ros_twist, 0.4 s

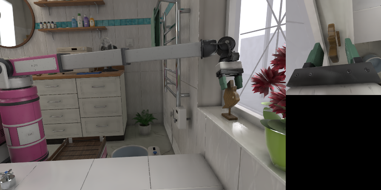R 1131 -415 809, 0 -40 -91, -100 0 1, 54. Camera 743 -1155 943, 1 98 -20, 100 -2 -4

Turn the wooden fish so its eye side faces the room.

twist: {linear: {x: -0.047, y: 0.001, z: 0.132}, angular: {x: 0.03, y: -0.08, z: 0.12}}
gripper: {position: 0.067}
